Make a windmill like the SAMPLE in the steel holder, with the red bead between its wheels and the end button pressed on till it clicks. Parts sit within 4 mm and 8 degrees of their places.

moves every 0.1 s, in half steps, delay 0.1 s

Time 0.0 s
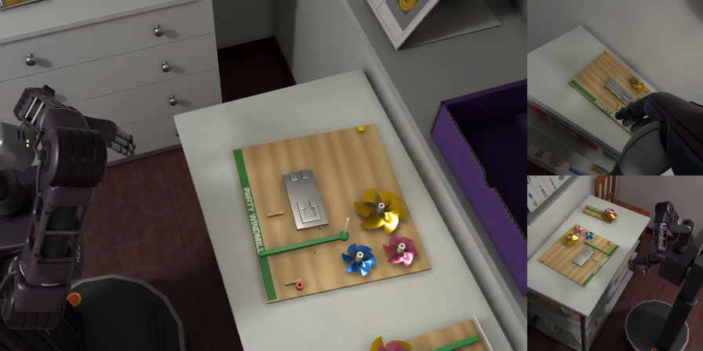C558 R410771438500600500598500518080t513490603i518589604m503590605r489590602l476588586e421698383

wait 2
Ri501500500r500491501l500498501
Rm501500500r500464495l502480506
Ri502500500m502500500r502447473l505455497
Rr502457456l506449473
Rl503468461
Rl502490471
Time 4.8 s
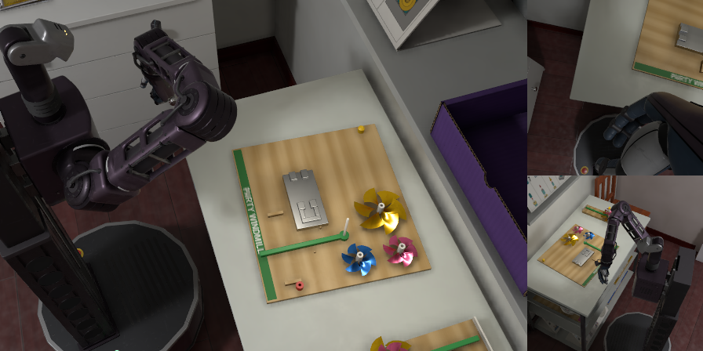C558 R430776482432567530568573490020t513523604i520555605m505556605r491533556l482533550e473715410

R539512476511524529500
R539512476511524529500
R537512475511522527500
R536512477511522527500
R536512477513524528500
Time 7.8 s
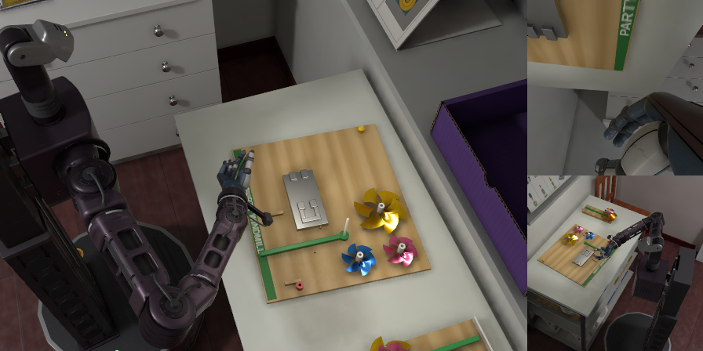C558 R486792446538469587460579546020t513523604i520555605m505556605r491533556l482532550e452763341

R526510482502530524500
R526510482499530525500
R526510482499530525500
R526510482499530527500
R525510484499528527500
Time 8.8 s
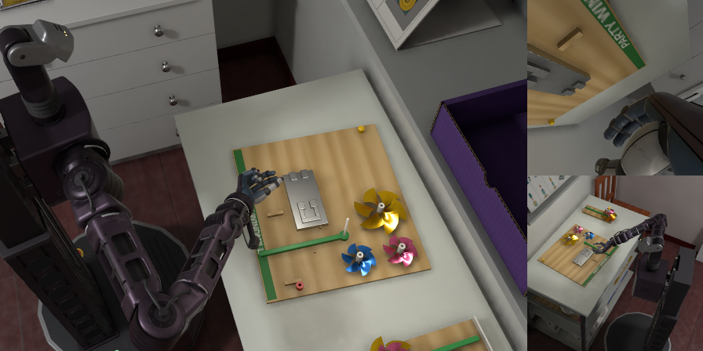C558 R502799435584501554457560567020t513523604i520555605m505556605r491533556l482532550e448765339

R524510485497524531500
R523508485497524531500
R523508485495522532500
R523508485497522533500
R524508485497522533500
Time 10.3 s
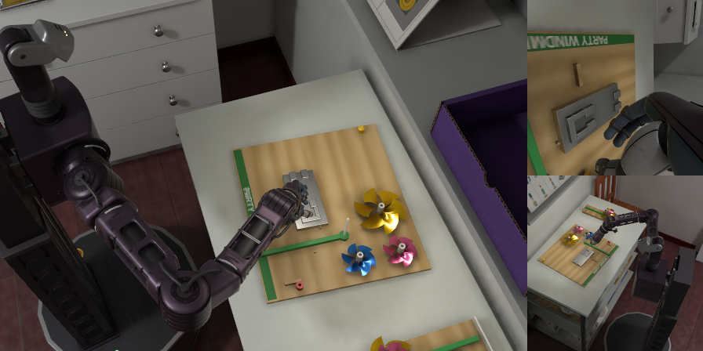C558 R519808421563577506460525588020t513523604i520555605m505556605r491533556l482532550e461758348

R515508488500514536500
R513508488502514537500
R513508488502514537500
R512510490502514537500
R512510491502514535500
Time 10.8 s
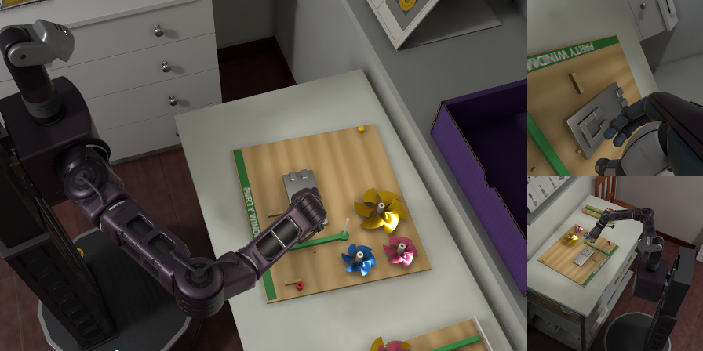C558 R522811417535594501466512593020t513523604i520555605m505556605r491533556l482532550e467757354

R510508491501512532500e523492530
R506504494501508522500e516494521
hold
hold
hold
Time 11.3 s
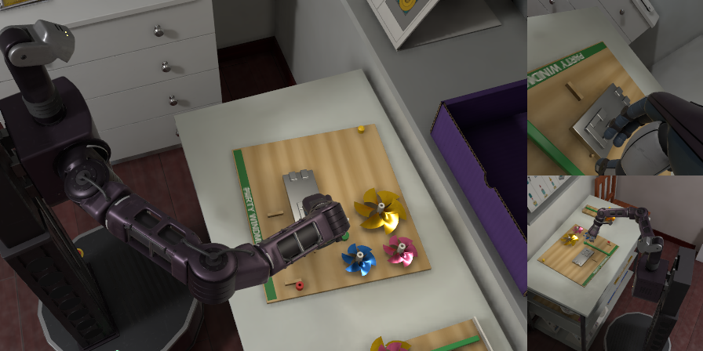C558 R524813415513599500472503596020t513523604i520555605m505556605r491533556l482532550e472756360

hold
hold
R496498501
hold
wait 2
R503502499499504515500
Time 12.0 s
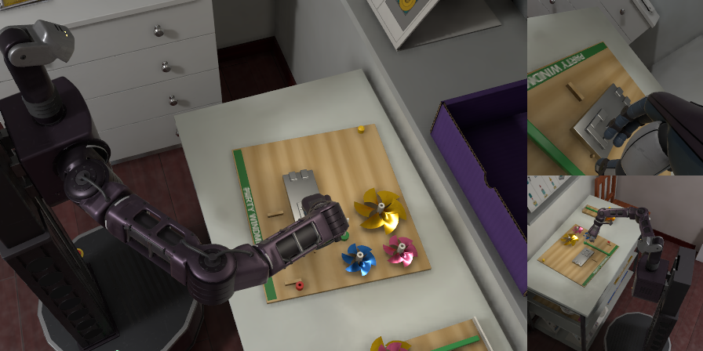C558 R523813415513599500472503596020t513523604i520555605m505556605r491533556l482532550e471756359

R505512498501508526500
R503538497501508522500
R501562496
R499562497
R498550499500500500500
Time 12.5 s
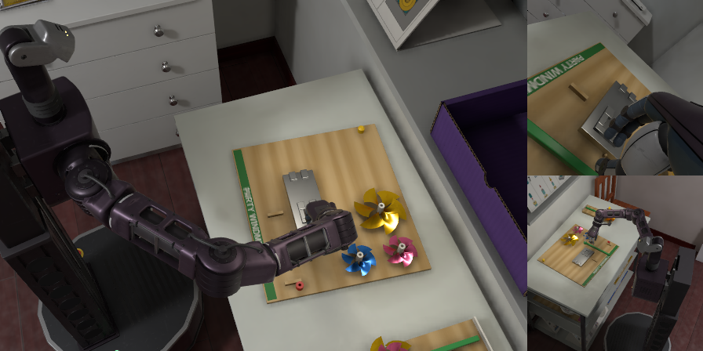C558 R524820414500600500476500597020t513523604i520555605m505556605r491533556l482532550e475759364

R497528501
hold
hold
hold
hold
R506508500
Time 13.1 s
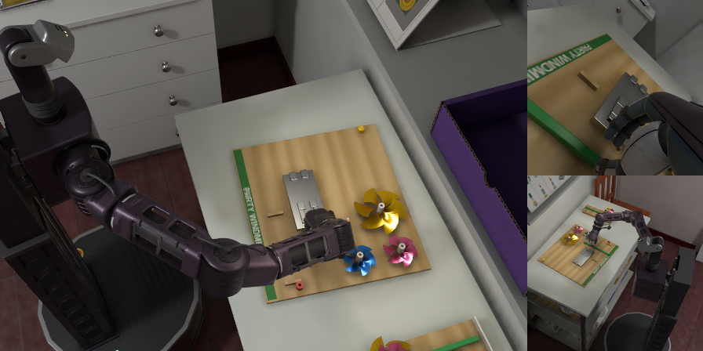C558 R524827414500600500476500597020t513523604i520555605m505556605r491533556l482532550e476762365

R511520500498500499500
R509526499
R502524501
R499520502e502504507
R498516499e505500508
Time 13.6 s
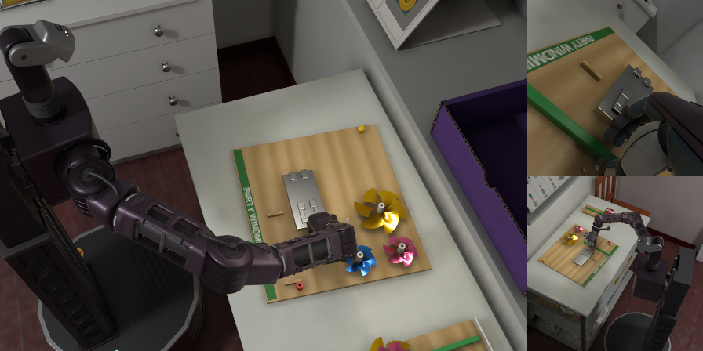C558 R526832413500600500476500597020t513523604i520555605m505556605r491533556l482532550e477764368

Re499500502
hold
hold
hold
Rt500505500i500496500m500496500
hold
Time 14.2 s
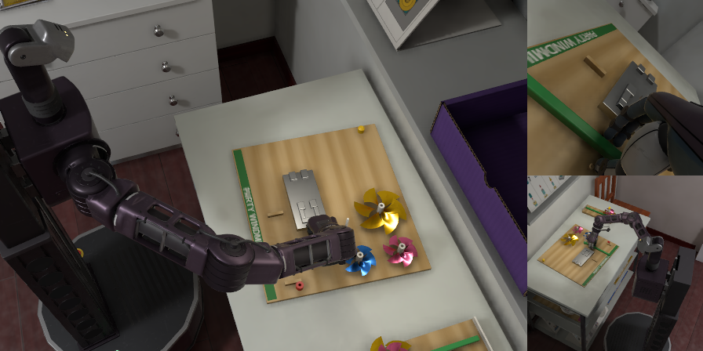C558 R526834413500600500476500597020t513523604i520555605m505556605r491533556l482532550e478764369

Ri500496500m500496500
Rt500504500i500496500m500495500
Rt500504500i500496500
Rt500502500i500495500m500495500
Rt500503499i500499499m500499499r500500499
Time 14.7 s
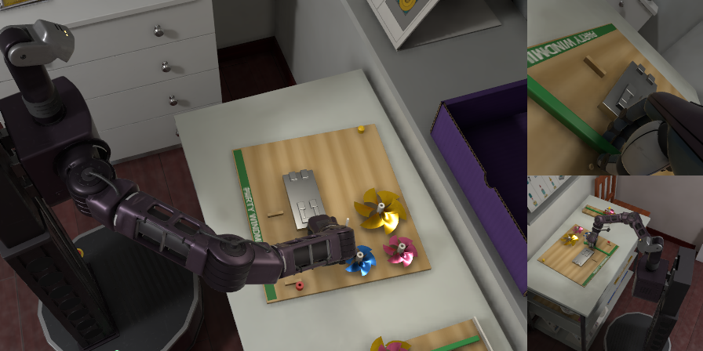C558 R526834413500600500476500597010t513528605i520550605m505550605r491533556l482532550e478764369

Rt501508497i499497498m500497498r500500498l501501498
Rt501510497r500500497
Rt501510497i499496499m500496498
R499498504r500500497l501500498
R499496504i499495499
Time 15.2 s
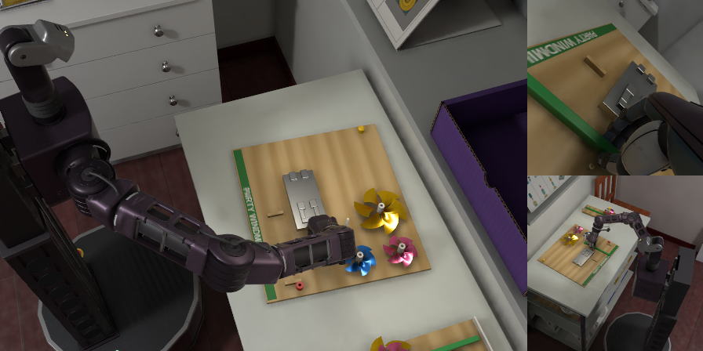C558 R526834413500600500476500597008t513529604i520550605m506550605r492533553l482533548e478764369

R499492502r500500498l500500498
R498486499r500500498l500500498
R497480501
R497474501r500500498l500500498
R497472501
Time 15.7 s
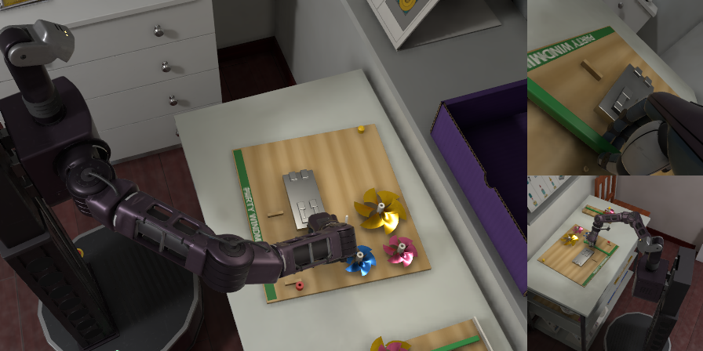C558 R526830414500600500476500597008t513529604i520549605m506550605r492533550l482533545e477763368

R498476499
R497482501r500501499l500501499
R497488501
hold
hold
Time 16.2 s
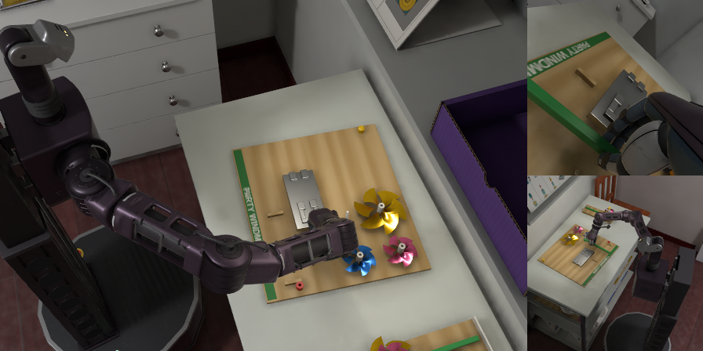C558 R526827413500600500476500597008t513529604i520549605m506550605r492534548l482535543e477762367

Rr500501499l500501499
hold
R499498504500504500500
R497498509500510500500
R495496515498516499500r499501499
R493494519498522499500
R494492523496528499500
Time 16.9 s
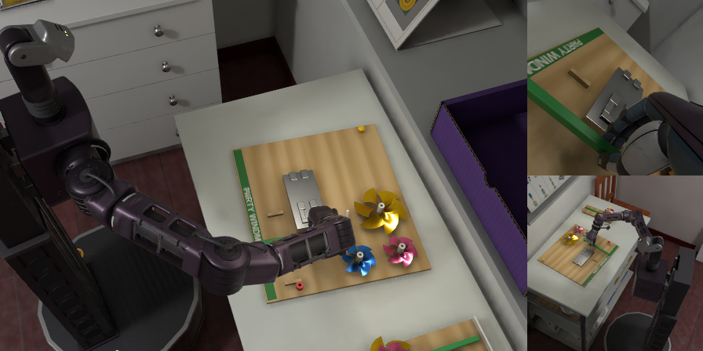C558 R525826416500600499487501599008t513529604i520549605m506550605r491536547l481535542e476761365

R494490530496532501500
R492490533496536501500
R490492535496538501500e495476496
R490492533498538499500e497478497
R493494531498538499500e500488500
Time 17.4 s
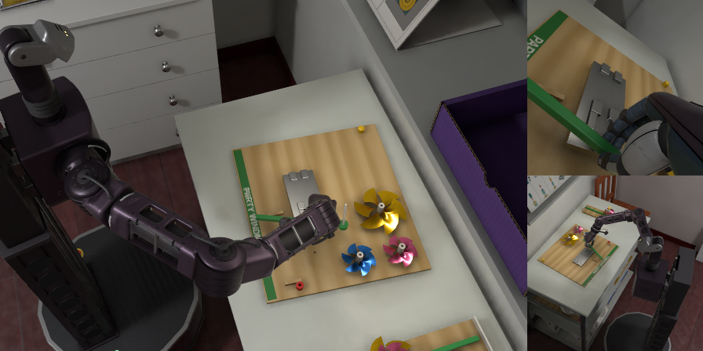C558 R524825423499600495515505599008t513529604i520549605m506550605r491536547l481535542e474757363

R494496530497538501500e500496500
R492496529496538501500e501494503
R492496527495538502500e501496503
R492496527497538503500e505498508
R492498527497538503500e507496511
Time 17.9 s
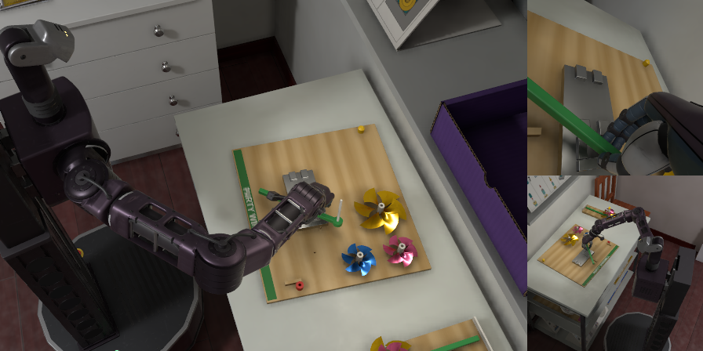C558 R522824431495600492550509586008t513529604i520549605m506550605r491536547l481535542e475755365

R494498530497538501500e511500517
R494498530497538501500e512502519
R493500531497538503500e515502524
R493500531499538504500
R494498530501538504500
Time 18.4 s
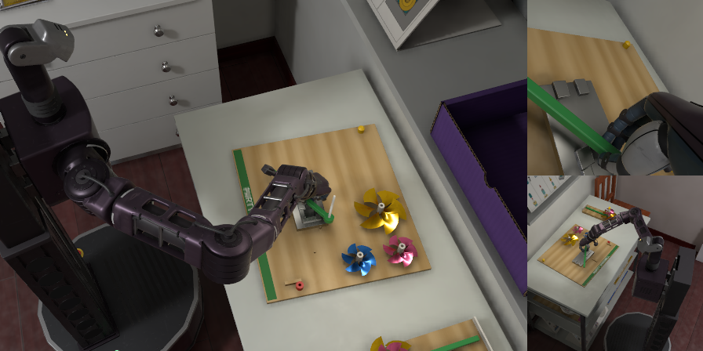C558 R521824438491599492573512567008t513529604i520549605m506550605r491536547l481535542e478755369

R494496528501538504500
R492498529500538506500
R492500529500538506500
R494500528500536506500
R496500524501532504500
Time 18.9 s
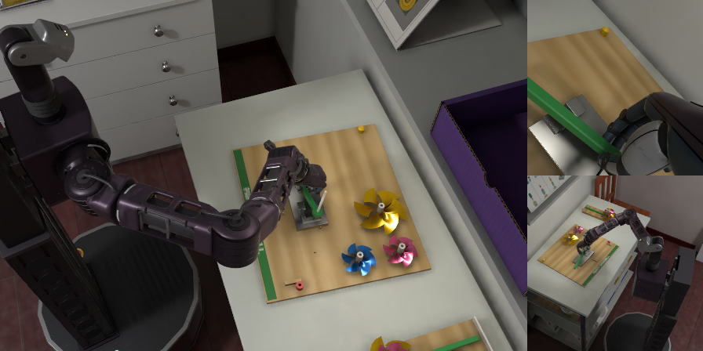C558 R519824446483599497592517536008t513529604i520549605m506550605r491536547l481535542e482755378

R495502519501528504500
R495508513501520503500
R495518509499510502500
R495518507
R497510503500502500500
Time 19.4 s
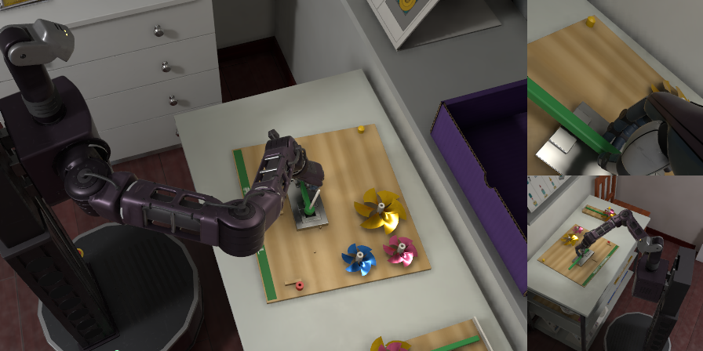C558 R518827449480598500596519522008t513529604i520549605m506550605r491536547l481535542e484756383

hold
R498498499
hold
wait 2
R499502502501498498500
R499504504499498496500e500496500
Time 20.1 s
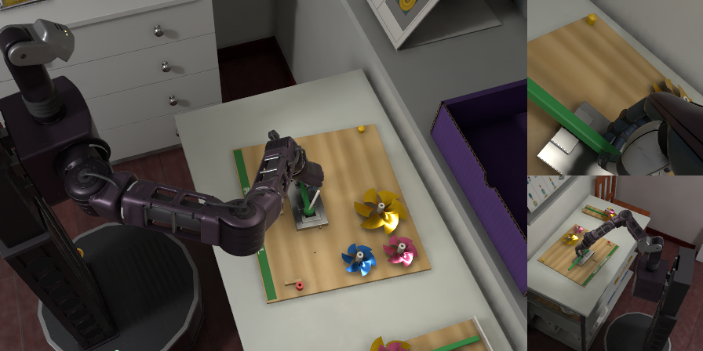C558 R519827449481598501596519521008t513529604i520549605m506550605r491536547l481535542e484756383

R497506503e500496500
R499506504
R502506501t500508498m499496499
R506502502501500498500
R502502501503500492500
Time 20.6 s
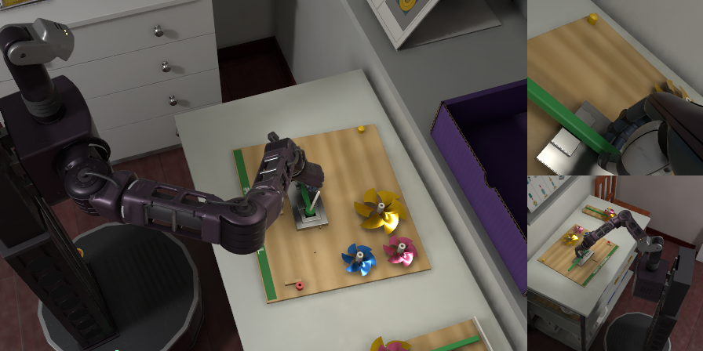C558 R519829449482598500596517522008t513528604i520549605m505549605r491536547l481535542e484756384

R496502501503500486500
R494504500504500478500
R492506499505500474500
R492506499506500479500
R493504502505498487500
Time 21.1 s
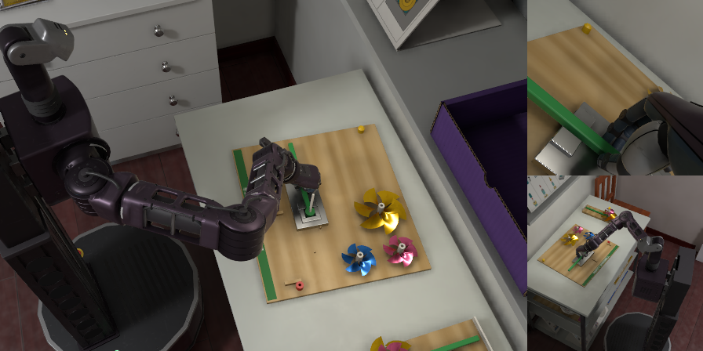C558 R519830449500600504598499522008t512528605i520549605m505549605r491536547l481535542e483759381

R496500501502500494500
hold
hold
R497500501
hold
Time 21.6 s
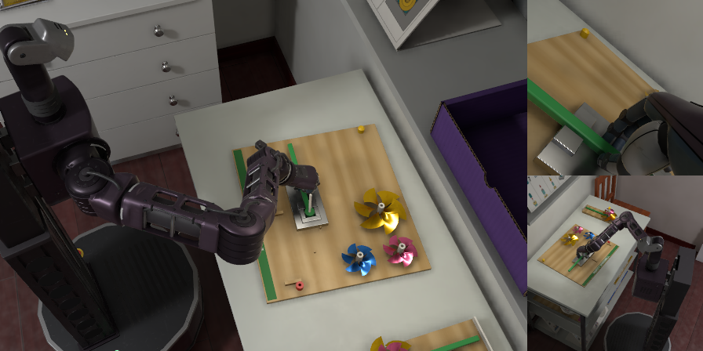C558 R519830449502600505597497522008t512528605i520549605m505549605r491536547l481535542e483760380

Rt500505498i500498499m500499499
Rt500499500i500499500m500499500
Rt500498500i500502500m500502500
Rt500496500i500504500m500504500
Rt500491500i500510500m500510500r500500501l500500501
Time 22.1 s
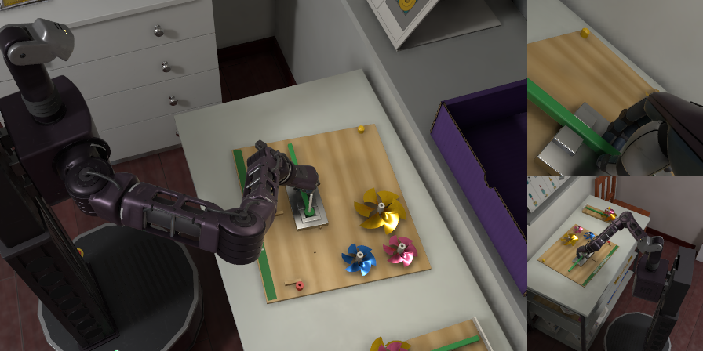C558 R519831449502600505597497522011t512527605i520550605m505550605r491536547l481535542e483760380

Rr500498505l501498503
Rt500495500i500505500m500505500r500499504l500499503
Rt500498500r501498504l501498505
Rr500500504l500500503
Rr500500504
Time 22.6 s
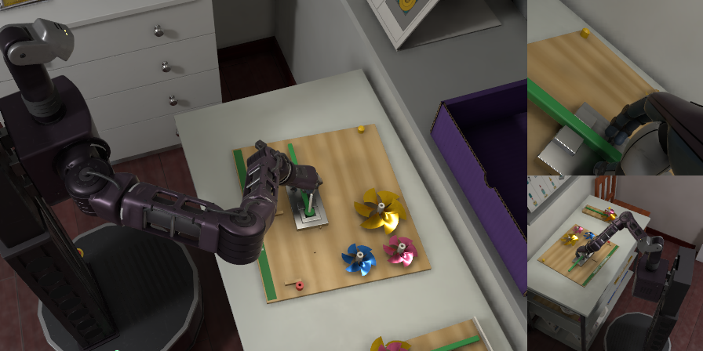C558 R519831449502600505597497522027t512519604i520559605m505559605r492534552l482533548e483760380

R497492501l500500501
R497480501l500500501
R505470498503500499500t500501500r500500501
R513466494507504498500l500500501e494482487
R526468486513510498500
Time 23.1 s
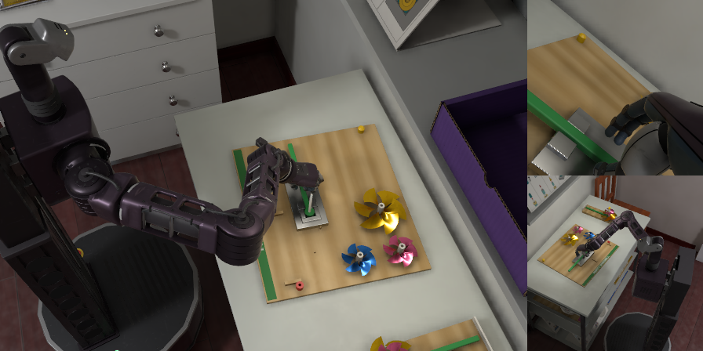C558 R519826449502600506598496522027t512519605i520559605m505559605r491534555l481534549e483759379

R542476479522514499500
R554482475528518499500l501500501
R557486472530520500500
R560484470530520498500
R560484470530520498500l500499500
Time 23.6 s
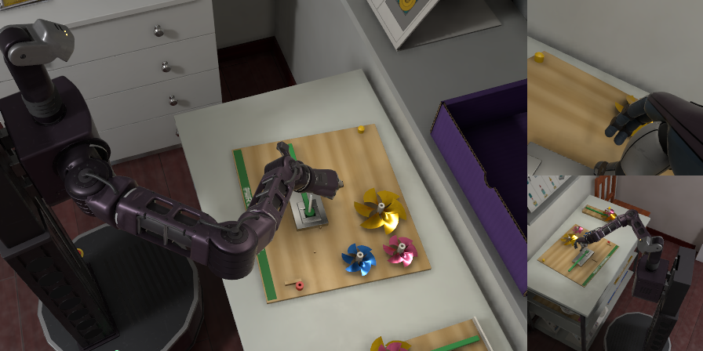C558 R532821444505596527600493506026t512520605i520559605m505559605r491534556l482533550e480759372

R560484470530522498500
R559484472530522498500
R560486470530520498500
R560486470532520499500
R559486472532522499500
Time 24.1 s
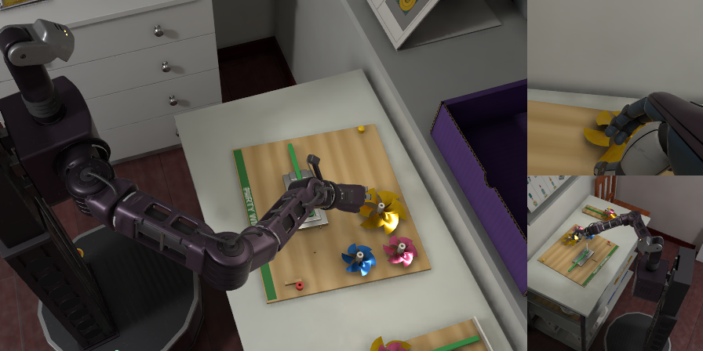C558 R548817437513585551599494486026t512520605i520559605m505559605r491534556l482532550e478762368

R557486472530522498500e504508506
R552490478528520499500
R541498485524516498500
R532510494518512498500
R525520502509508499500
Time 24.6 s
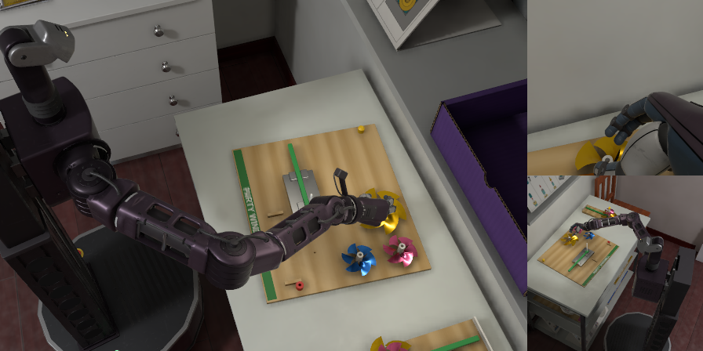C558 R562815431523570567595499469026t512520605i520559605m505559605r491534556l482532550e478765370

R514518507
R506510506
R499500502501500498500
hold
hold
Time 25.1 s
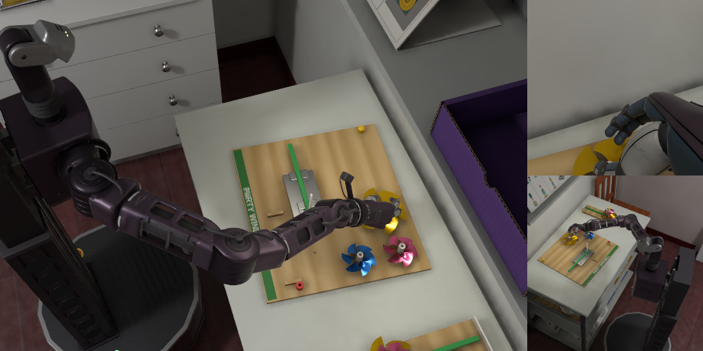C558 R565818432525568569594500466026t512520605i520559605m505559605r491534556l482532550e480768373

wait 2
Rt500499500i500502500
Rt500493501i499509501m500493495
Rt500482501i497520501m499481481
Rt501475499i495525499m500478466
Rt500477498i495520498m502486467
Ri495511497
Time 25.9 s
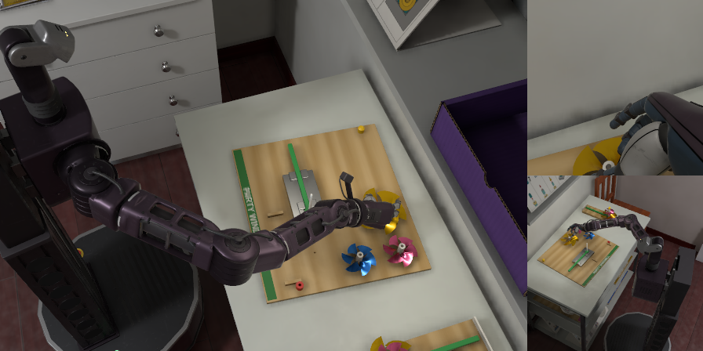C558 R565818432525568569594500466043t512504606i517578607m504540586r491534556l482532550e480768373

Rm500499492
Ri499502499m500500496
Rm500501497
hold
Re497514497
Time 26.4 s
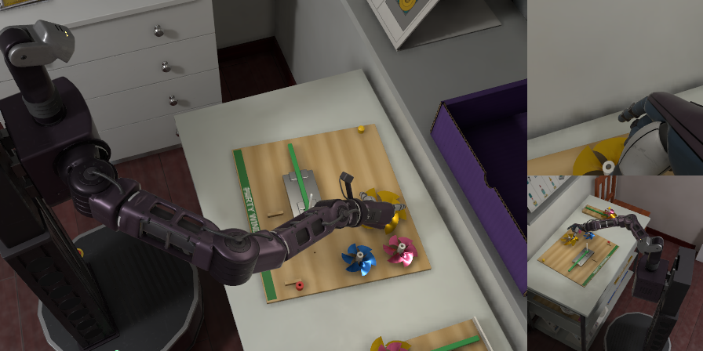C558 R565818432525568569594500466060t512490603i513589604m505536563r491534556l482532550e480768373

Re492528493
Re490532492
Re491532495
R499498502e491530497
Re490534498
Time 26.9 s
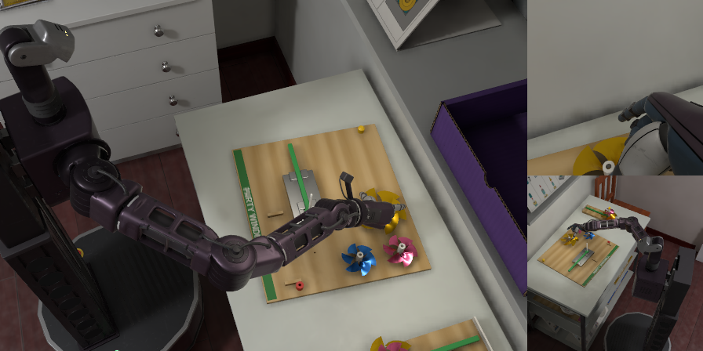C558 R565818432525568569594500466060t512490603i513589604m505537563r491534556l482532550e478775372

Re491534501
Re489532500
Re490534503
hold
hold
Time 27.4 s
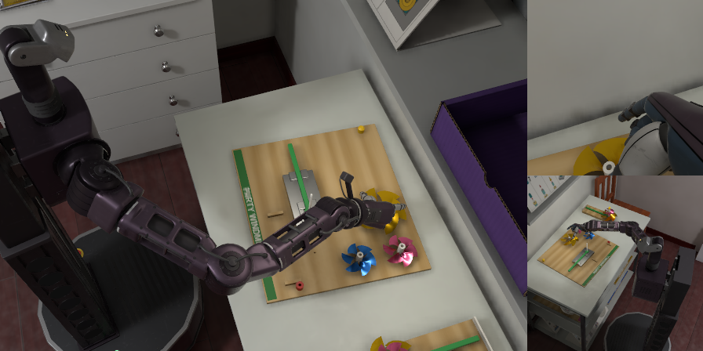C558 R565818432525568569594500466060t512490603i513589604m505537563r491534556l482532550e476782372

hold
R497498501
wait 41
R497504503t501512501i500486502
R499510504t501516501i500483502
R501514504t500514501i500485501
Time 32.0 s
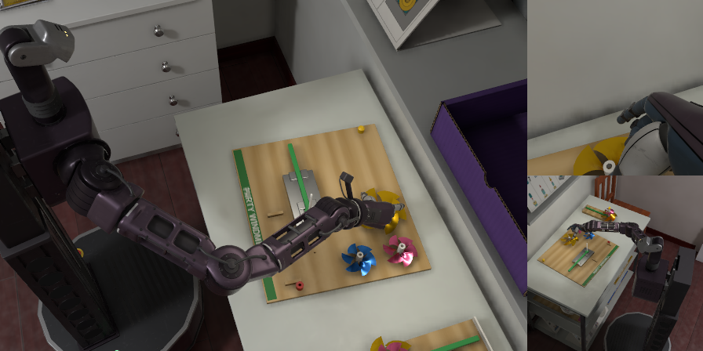C558 R565819433525568569594500466045t513500605i513578606m505537563r491534556l482532550e476784373

R501516504t500512500i500489500
R499518504t500513500i500489500
R499518504t500512500i500488500
R499518504t500510500i500495500
R497518501t500502500i500495500
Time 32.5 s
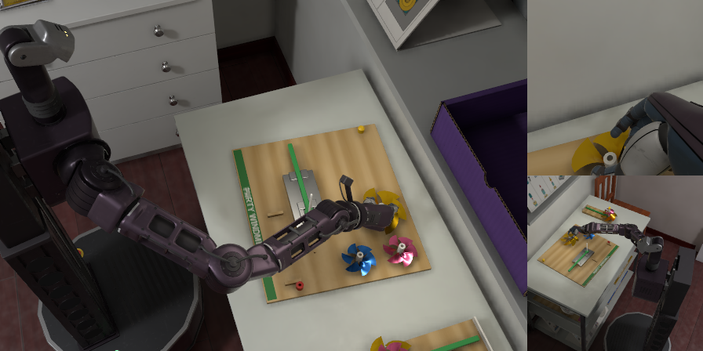C558 R566824434525568569594500466019t513517605i513561606m505537563r491534556l482532550e476786375

R497514501t500503500
R497514501t500505499i500492499m500500499r500500499
R497512501t500501500i500498500m500500499r501500500
R497508501t500501500i500501500m499500500r501500500
R497502501t500499500m500500501r500500501
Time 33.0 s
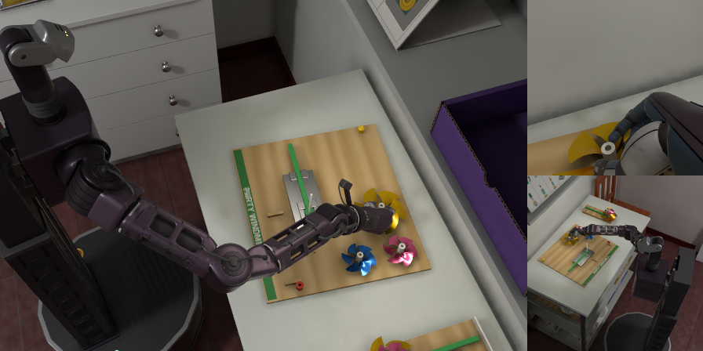C558 R566828433525568569594500466013t513521604i513556605m505537562r492534555l482532550e476788376

Rr499500500
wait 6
Rt500505500i500495500
hold
Rt500505500i500494500
Rt500504500i500494500
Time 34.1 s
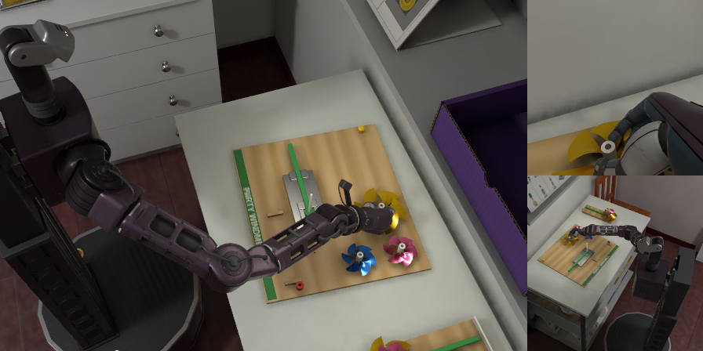C558 R566828434525568569594500466008t513524604i513554606m505537563r491534556l482532550e476788376

Rt499504500i500494500
Rt500504500i500499500
Rt500502499i501495498
R497498501t501506498i502491497m500500498r500500498l500501499
R497490501t501507498i502490497m500500497l501500498
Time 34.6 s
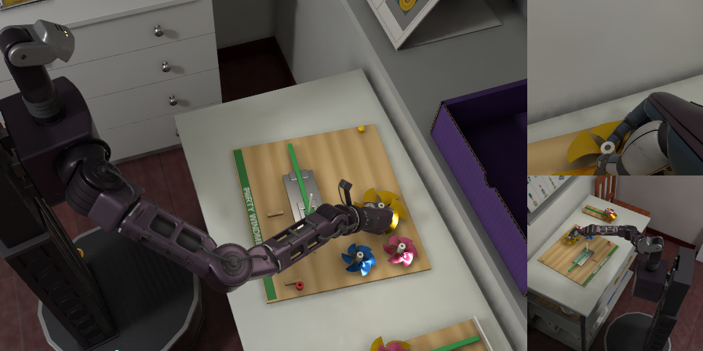C558 R566828434525568569594500466004t513527605i513552606m505537563r491534556l482532550e476788376

R497476501r500500497l501500498
R496458501m500500497l501500498
R491444501t501505498i500495498r500500498l500500498
R477434500t501505499i500496499m500500497r500500498
R454428498r500501498l500501499
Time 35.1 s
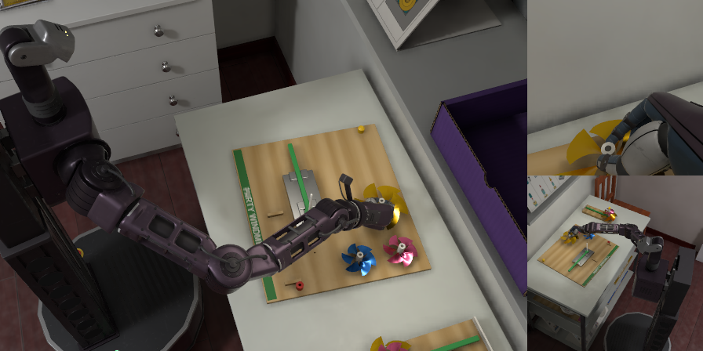C558 R565821434525568569594500466004t513527604i514550605m505537559r491534552l482533547e476785374

R434428495499500502500
R423430496
R414438497i501494498
R405450498t501506498i501493498
R401466496t501508498i501492498m500500499r500501499l500500499
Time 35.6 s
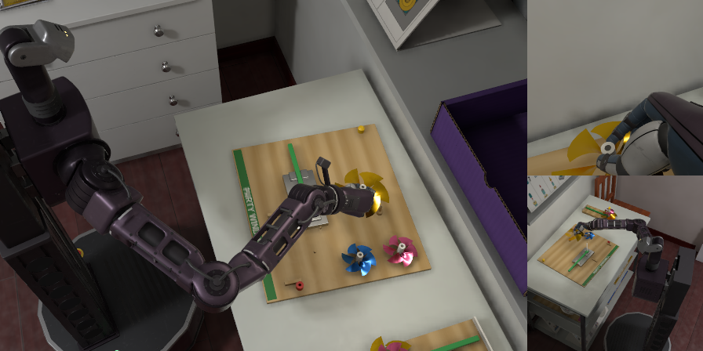C558 R547802432525568568594500466004t513527605i514550606m505537557r492535551l482534546e468776358

R404482495i501492498
R412494496m500500498r500501498l500501498
R424502498
R445510499
R466518500
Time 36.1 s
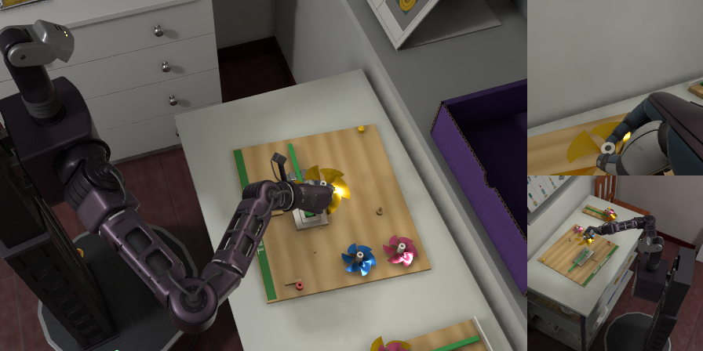C558 R525799431525568569594500466004t513527605i514550606m505537555r492536549l482535544e461770349

R485516501i501493498
R495510502t500505498i500495498r500500501l501499501
Rm500500501r500499501
Rm500500502
Ri501495499r500499501l500500501
